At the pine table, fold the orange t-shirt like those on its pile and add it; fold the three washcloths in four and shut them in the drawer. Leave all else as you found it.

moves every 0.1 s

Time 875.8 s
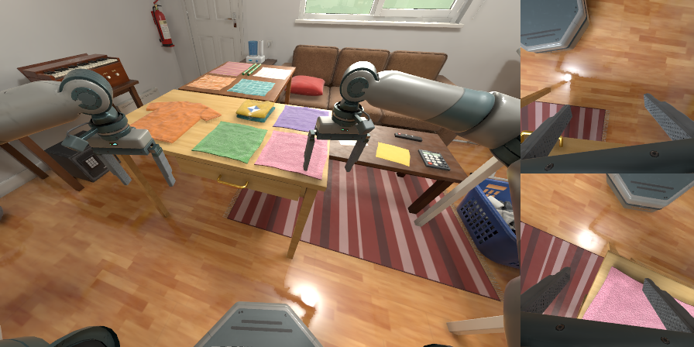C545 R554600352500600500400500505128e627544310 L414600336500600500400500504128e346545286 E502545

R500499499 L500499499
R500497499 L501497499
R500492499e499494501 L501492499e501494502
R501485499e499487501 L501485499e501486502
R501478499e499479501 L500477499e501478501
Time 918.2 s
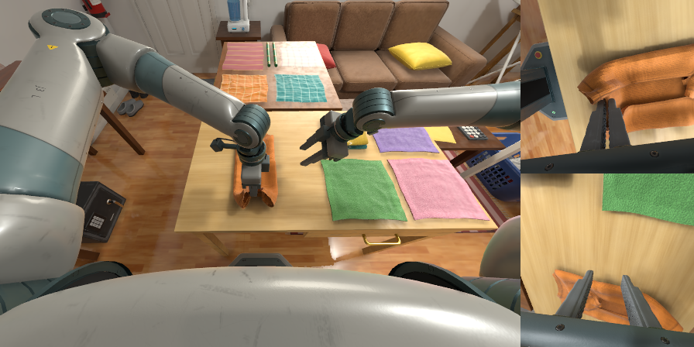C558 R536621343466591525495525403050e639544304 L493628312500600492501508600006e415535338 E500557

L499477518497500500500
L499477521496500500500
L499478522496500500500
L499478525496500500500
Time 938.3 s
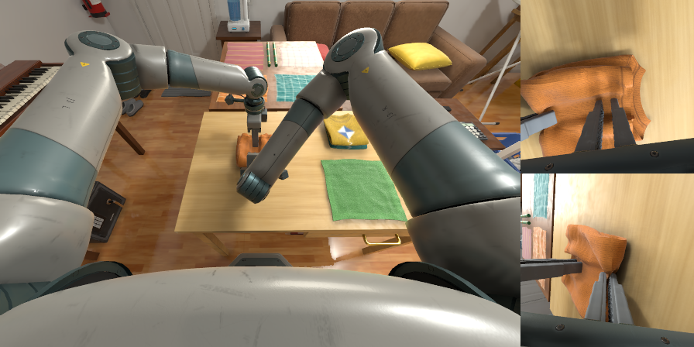C558 R494641350500567575499575433005e547544340 L493640374500600500501500600015e421544339 E500557

hold
R501500499500500500490
Re500497500
hold
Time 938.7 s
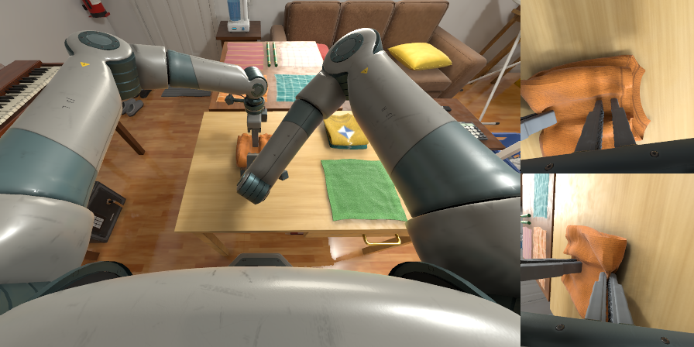C558 R494641350500566575499575434005e547544340 L493640374500600500501500600015e421544339 E500557

hold
hold
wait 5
L500492499
L499485499500500499503
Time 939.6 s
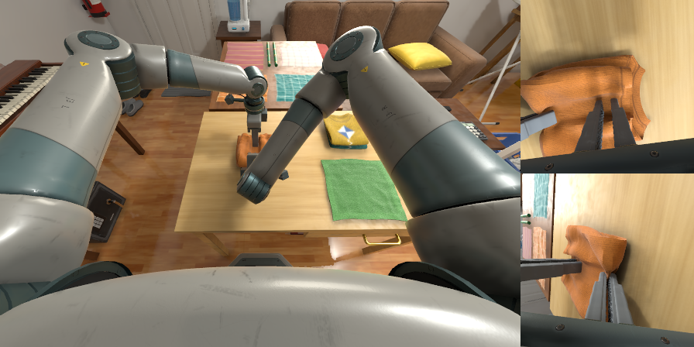C558 R494641350500566575499575434005e546544340 L493639374500600500501500600015e421544339 E500557

L497478499
L494476498500500498500
L492475497
L490474497500500498500
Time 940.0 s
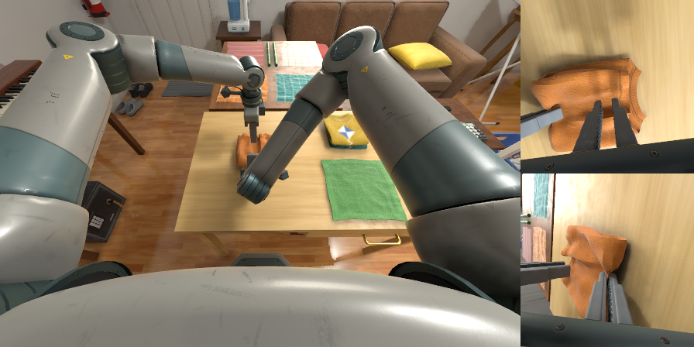C558 R494641350500566575499575434005e546544340 L492632374502600501501499600018e417540338 E500557

L487474497499500498500
R500499499499500500500 L483475496499500498503e481485494
R500496499498500500500 L479476496500500498500e476486492
R500491499497500500500 L476478494500500498500e472487490
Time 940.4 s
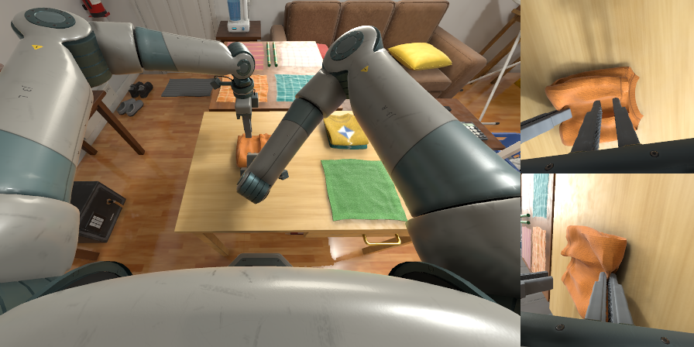C558 R494641349500567574499574433005e547543340 L486624373504600500501500600021e410535336 E500557

R500487500496500500500 L471480493500500498500
R501485500495500500500 L467482492500500498503
R501483502495500500500 L463485490500500498500
R500482502495500500500 L460487489500500498500
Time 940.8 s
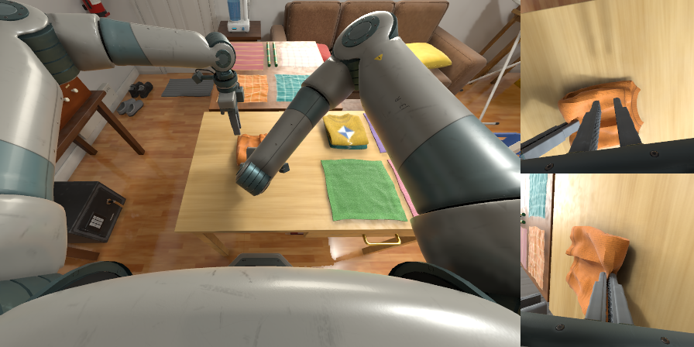C558 R494636350500571570500570429005e550538340 L475618371507600501501499600024e397532331 E500557

R501480503494500500500 L457489488499500498500
R501479504494500500500 L454491488499500498503e456499476
R501479505493500500500 L453493487499500498500e457498474
R501478507493500500500 L452494486500500498500
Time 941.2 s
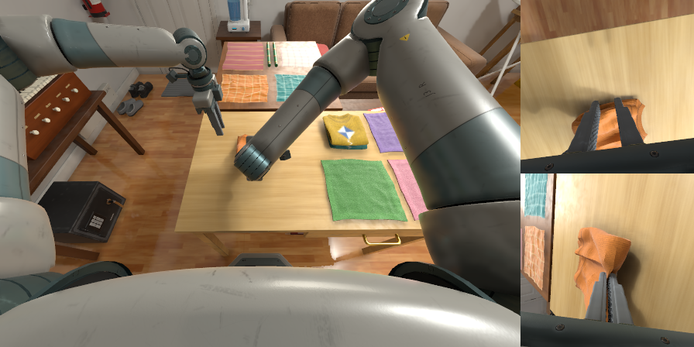C558 R494630351500576565500565424005e556530339 L460615367510600500501500600027e382531323 E500557

R501478508493500500500 L451495485500500498500
R501477509492500501500 L451496485500500498500
R501477510492500501500e518476493 L453497485
R502477511492500500500 L456498486500500499504
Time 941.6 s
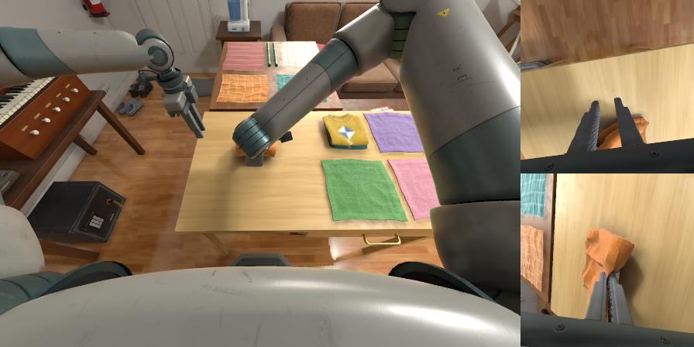C558 R495622355500582558499558418005e562521337 L443613363513599500501499600027e367532312 E500557

R502477512492500500500 L460499487500500499500
R502476513492500500500 L464499488e476503475
R502477514491500501500 L476499492
R503477514491500501500
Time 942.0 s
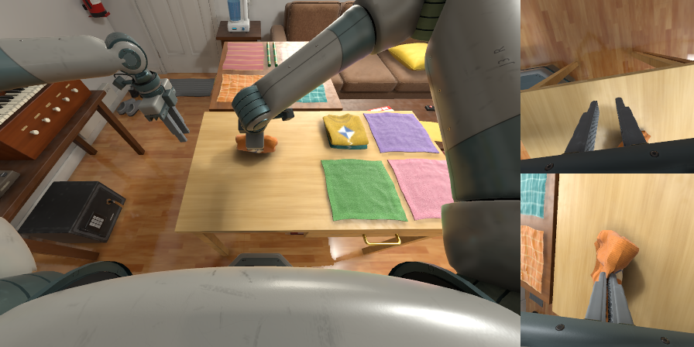C558 R495615359500586551500551414005e568514335 L431613359514599501501499600031e358533303 E500557

R504477515491500500500 L498499498
R504477515492500500500
R503478515492500500500
R503478514492500500500
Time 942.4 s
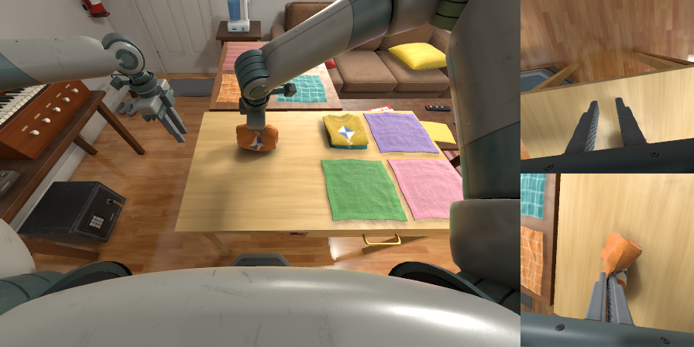C558 R496607365500591541499541409004e573510333 L429614359514599500501500600031e357534302 E500557

R504478514492500500500
R505479514492500500500
R505480514492500500500
R505481513492500500500
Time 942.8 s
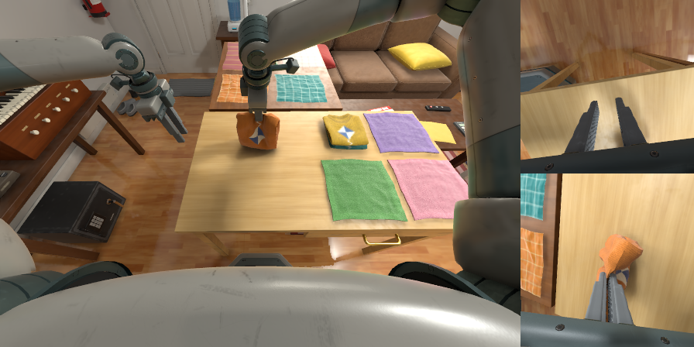C558 R497600370500595532500532405004e576509332 L429613359514599500501500600031e357533302 E500557

R505482512492500500500
R506482511493500500500e501500500
R506483510493500501500
R506483509494500500500
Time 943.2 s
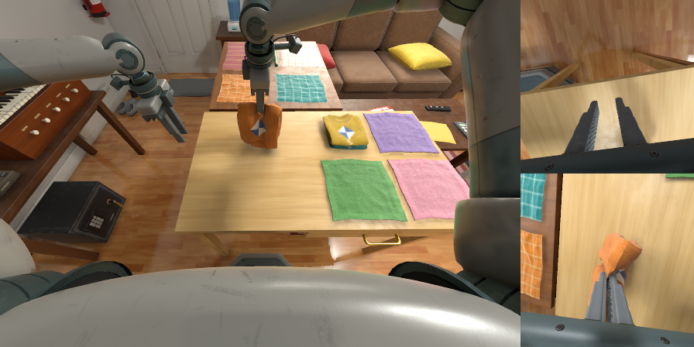C558 R499594375500597523500523403004e577508331 L429614359514599500501500600031e357533302 E500557

R506485508494501500500
R505486507494501500500
R505487506494500500500
R506488505495500500500
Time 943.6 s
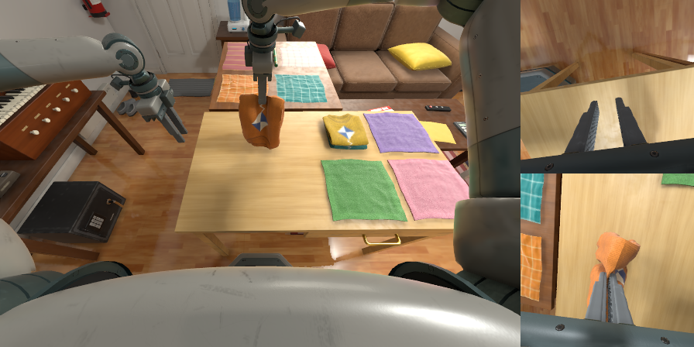C558 R500590378500599516499516401004e577509331 L429614359514599500501500600031e357534302 E500557

R506488504495500500500
R505490503496500500500
R503493502
R502496500
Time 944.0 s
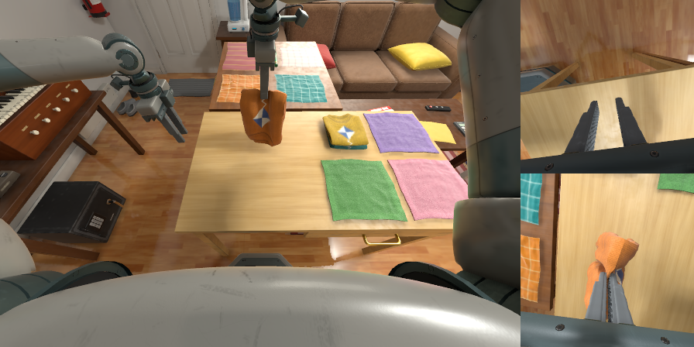C558 R502586379500599511499511401004e576509332 L429614359514599500501500600031e357534302 E500557

hold
hold
hold
hold
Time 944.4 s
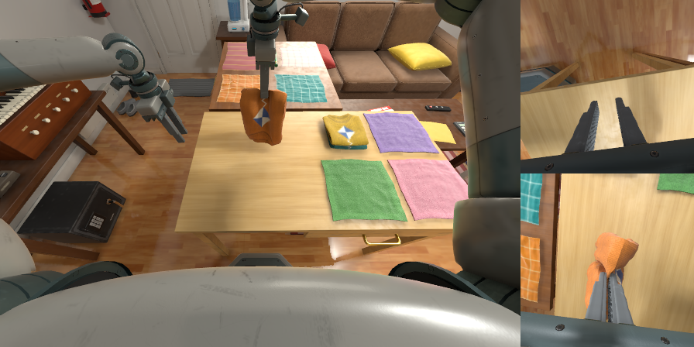C558 R502586379500599511499511401004e576509332 L429614359514599500501500600031e357534302 E500557

R502499499
R502499499499500500500
R502499499
hold
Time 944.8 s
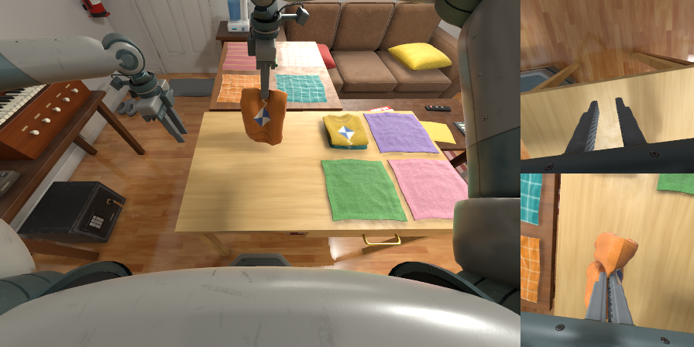C558 R502586379500599510499510401004e576509332 L429614359514599500501500600031e357534302 E500557

hold
hold
hold
hold
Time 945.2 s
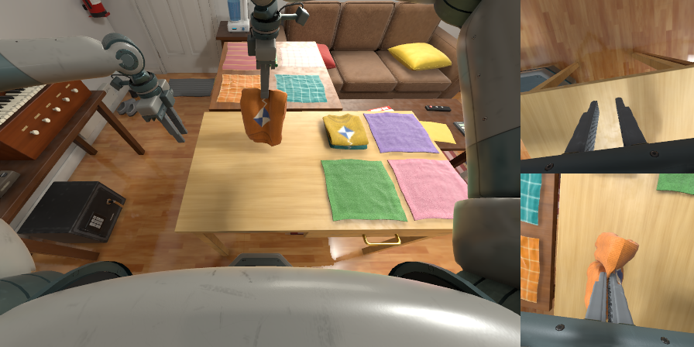C558 R502586379500599510499510401004e576509332 L429614359514599500501500600031e357534302 E500557

hold
hold
hold
hold
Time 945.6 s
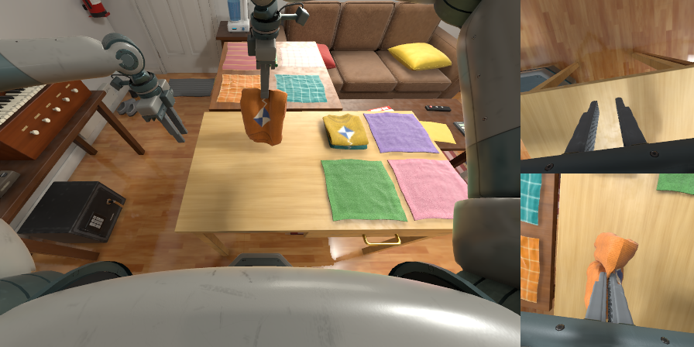C558 R502586379500599510499510401004e576509332 L429614359514599500501500600031e357534302 E500557

hold
hold
R502499499500501500500
R507498499500505501500e503498498
R512497499500510501500
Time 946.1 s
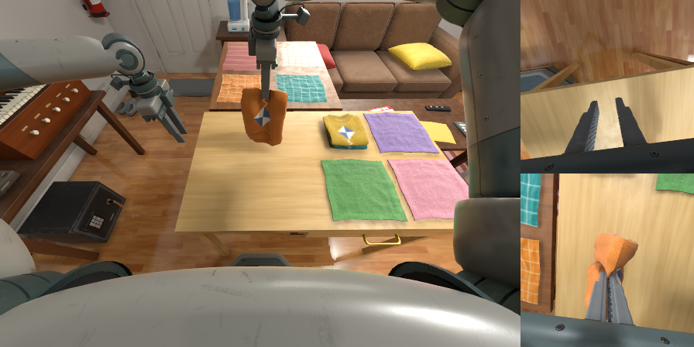C558 R503586379500599510498510401004e577509331 L429614359514599500501500600031e357534302 E500557

R516495499500514502500
R518495499500516502500
R519495499500517502500
R520495499500518502500
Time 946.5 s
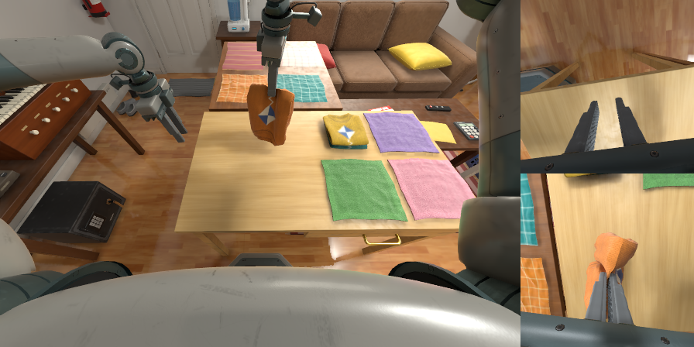C558 R509584380500599510477510403004e581507330 L429613359514599500501500600031e357533302 E500557

R520495499500518502500
R520495499500518502500
R520495500500519502500e512495495
R521495500500519502500e511493494
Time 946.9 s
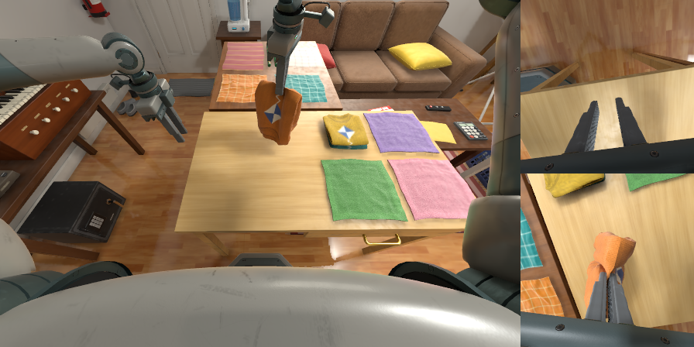C558 R515583380500599511456509410004e586506328 L429613359514599500501500600031e357534302 E500557

R521495500500520502500e512495494
R522495500500520502500e513497494
R522495500500520502500
R523495500500521502500
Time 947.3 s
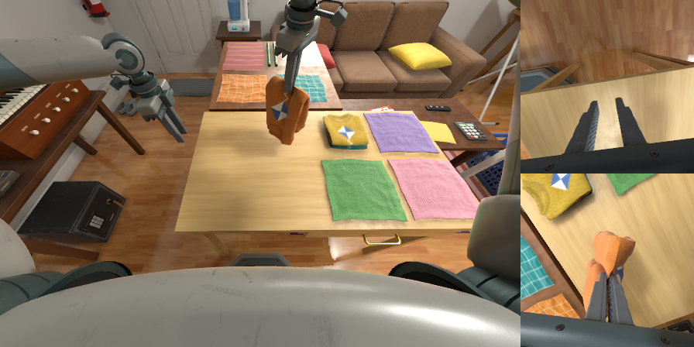C558 R522582380500599511439508421004e591503325 L429613359514599500501500600031e357533302 E500557

R523495500500521502500
R523495501501521502500
R523495501501521502500
R523495501501522502500e512496493
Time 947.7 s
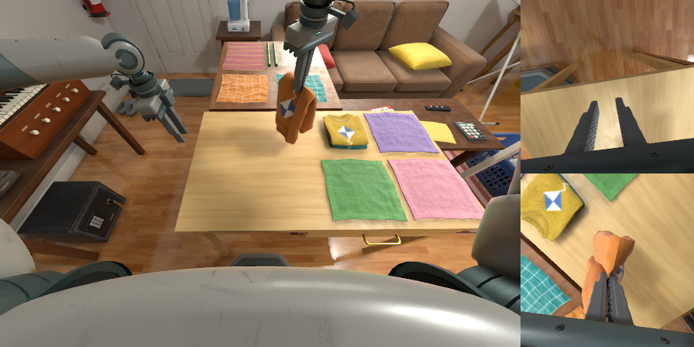C558 R530580381500599511419507442004e597502322 L429613359514599500501500600031e357533302 E500557

R524496501501522502500e513496492
R524496501501522502500e511496493
R524496502501522503500e513498493
R524496502501522503500e512499493
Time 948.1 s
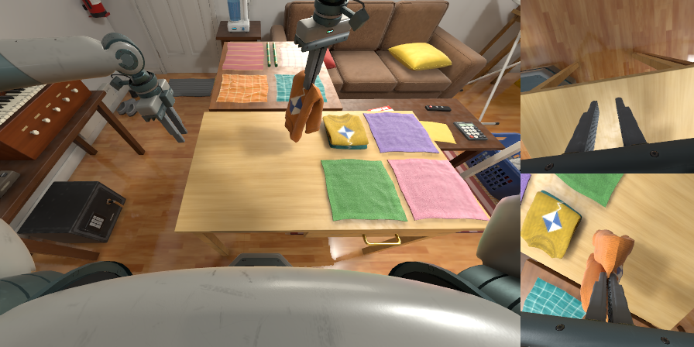C558 R537580382500599512408505462004e602500319 L429613359514599500501500600031e357534302 E500557

R524497502501523503500e512499493
R524496502501523503500
R524496503501523503500
R524497503501522503500
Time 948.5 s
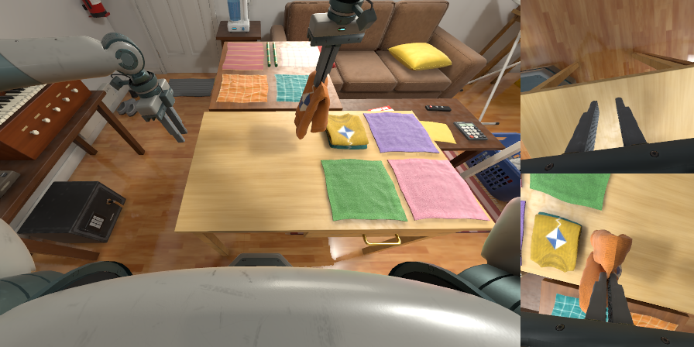C558 R546579383500599513400501491004e607500316 L429613359514599500501500600031e357533302 E500557

R524498503501522503500
R525498503502522503500
R525498504502523503500e510498493
R524498504502523503500
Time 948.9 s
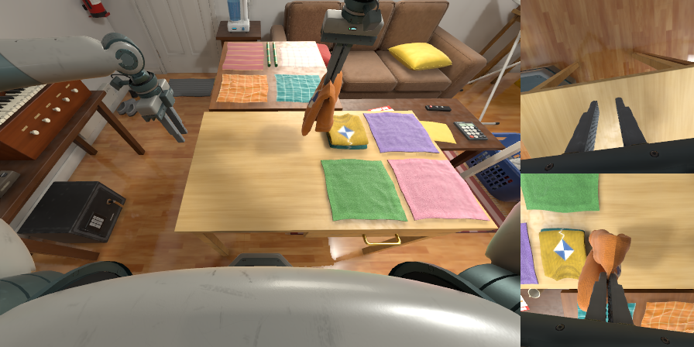C558 R554578385500599515402497518004e611500313 L429613359514599500501500600031e357534302 E500557

R524497505502523503500
R524498504502522503500 L500499499
R524499505502522503500
R524499505502522503500
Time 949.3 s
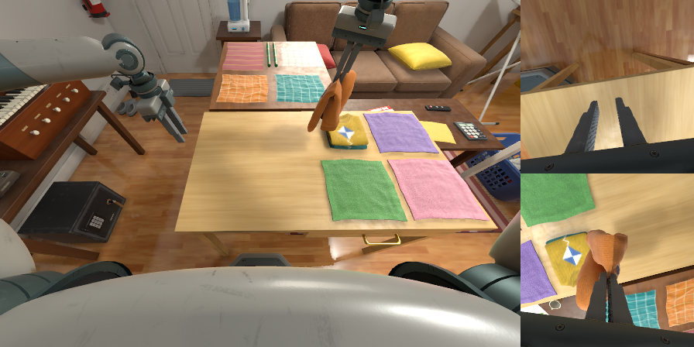C558 R562578387500599517410493543004e615499310 L429614359514599500501500600031e357534302 E500557

R523499505503522504500
R523499505503521504500
R523499505503521504500e514511495
R523499506503521504500
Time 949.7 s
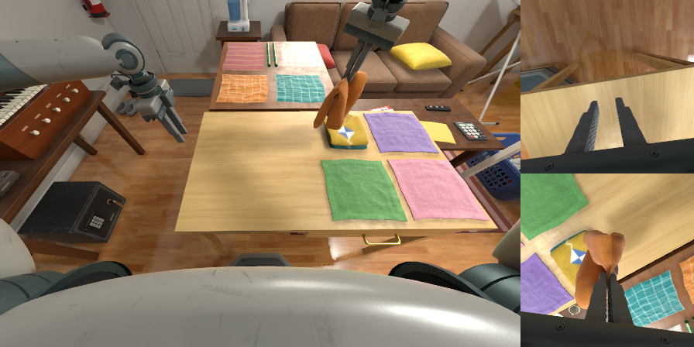C558 R569578389500598519422488561004e620501307 L429614359514599500501500600031e357534302 E500557

R522500506503521504500
R522500506503521504500
R522500505503520504500
R522500506504520505500
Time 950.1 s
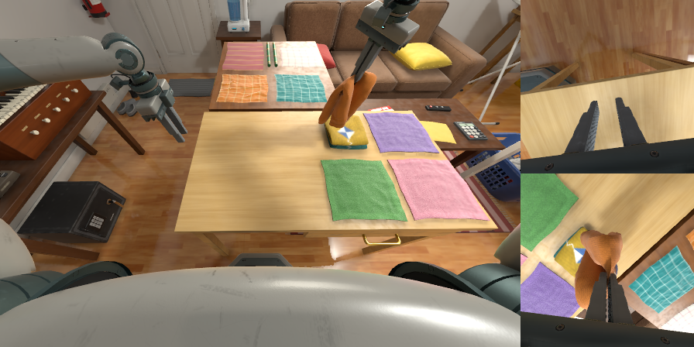C558 R578578391500597523443482580004e624503305 L429613359514599500501500600031e357533302 E500557

R521500506504519505500
R520500506504519505500e512514497
R520500506504519505500
R520501505503519505500
